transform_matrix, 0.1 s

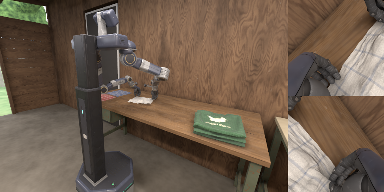R 598 -97 814, 1 1 -100, 85 53 2, 0, tips 16 44 121, 21 57 124, 4 59 124, -13 57 121, -27 59 109. L 544 91 829, 3 0 -100, -99 14 -3, 31, tips 15 -24 124, 21 -70 125, 4 -70 125, -13 -71 122, -28 -73 109. Base. Camera -634 -905 1243, 77 58 -26, 61 -79 2
right matrix: -0.532 0.847 0.014 0.598 0.847 0.532 0.009 -0.097 0.000 0.017 -1.000 0.814; gripper: 0.000; thumb: 0.016 0.044 0.121; index: 0.021 0.057 0.124; middle: 0.004 0.059 0.124; ring: -0.013 0.057 0.121; little: -0.027 0.059 0.109
left matrix: -0.138 -0.990 0.026 0.544 -0.990 0.138 -0.001 0.091 -0.002 -0.026 -1.000 0.829; gripper: 0.031; thumb: 0.015 -0.024 0.124; index: 0.021 -0.070 0.125; middle: 0.004 -0.070 0.125; ring: -0.013 -0.071 0.122; little: -0.028 -0.073 0.109
base: 0.000 0.000 0.000

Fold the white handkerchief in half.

right matrix: -0.531 0.847 0.014 0.599 0.847 0.531 0.009 -0.097 0.000 0.017 -1.000 0.813; thumb: 0.021 0.076 0.101; index: 0.020 0.038 0.115; middle: 0.005 0.049 0.120; little: -0.027 0.058 0.109
left matrix: -0.138 -0.990 0.035 0.541 -0.990 0.138 -0.002 0.092 -0.003 -0.035 -0.999 0.829; gripper: 0.039; thumb: 0.015 -0.019 0.124; index: 0.021 -0.074 0.125; middle: 0.004 -0.075 0.125; ring: -0.013 -0.075 0.122; little: -0.028 -0.077 0.109
